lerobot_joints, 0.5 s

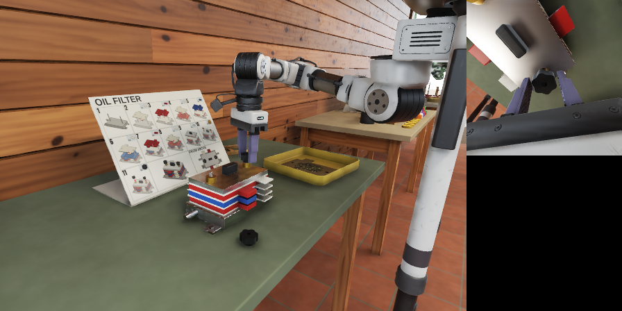R joints 28 98 -80 130 102 -92 38, 522 224 125, 0 0 -100, 91 -42 0, 43. Torso joints 591. Base. Camera 96 832 346, 59 -76 -29, -79 -62 2
{"j1.pos": 27.7, "j2.pos": 97.6, "j3.pos": -80.2, "j4.pos": 130.1, "j5.pos": 102.1, "j6.pos": -92.3, "j7.pos": 37.9, "grip.pos": 39, "t1.pos": 590.8, "forward.pos": 0.0, "left.pos": 0.0, "turn_left.pos": 0.0}

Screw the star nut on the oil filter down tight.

{"j1.pos": 26.7, "j2.pos": 92.7, "j3.pos": -78.0, "j4.pos": 130.1, "j5.pos": 99.8, "j6.pos": -97.1, "j7.pos": -27.5, "grip.pos": 39, "t1.pos": 590.9, "forward.pos": 0.0, "left.pos": 0.0, "turn_left.pos": 0.0}
